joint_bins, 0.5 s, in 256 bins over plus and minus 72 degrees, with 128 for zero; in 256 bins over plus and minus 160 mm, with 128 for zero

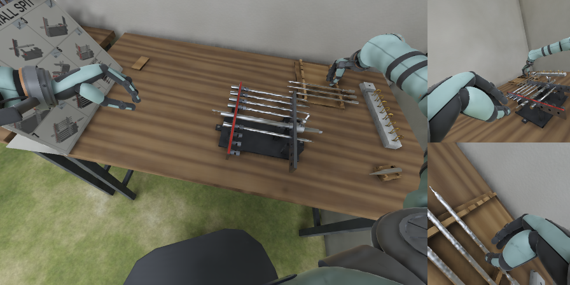R joints 56 80 -46 56 95 -56 28, 593 -625 64, -2 -3 -100, 93 -37 -1, 17, tips 13 24 104, 17 54 106, 4 54 106. L joints 58 67 -34 122 116 -43 27, 449 61 230, -17 -66 -73, -66 63 -41, 3, tips 13 -32 105, 18 -47 105, 3 -47 105. Torso joints 182. Base. Camera 173 -22 485, 50 -17 -85, -25 -97 5

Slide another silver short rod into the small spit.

130 125 127 122 124 128 132 56 128 128 128 128 128 128 128 128 128 128 128 128 128 128 128 128 11 128 128 128 128 128 128 128 128 128 128 128 128 128
